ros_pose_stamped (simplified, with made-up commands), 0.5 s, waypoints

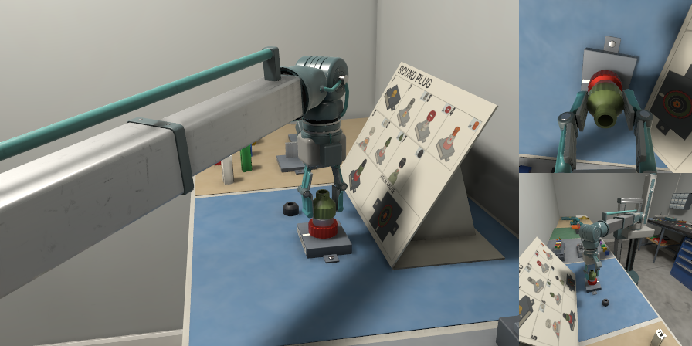R 742 -640 957, 0 0 -100, 21 -98 0, 44. Camera -78 -467 1348, 93 -7 -36, -10 -99 -6
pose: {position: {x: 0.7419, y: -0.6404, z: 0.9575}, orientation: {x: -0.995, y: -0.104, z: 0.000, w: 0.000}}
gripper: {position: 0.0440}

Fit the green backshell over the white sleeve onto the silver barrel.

pose: {position: {x: 0.7415, y: -0.6399, z: 0.9577}, orientation: {x: -0.839, y: 0.545, z: -0.001, w: 0.000}}
gripper: {position: 0.0382}
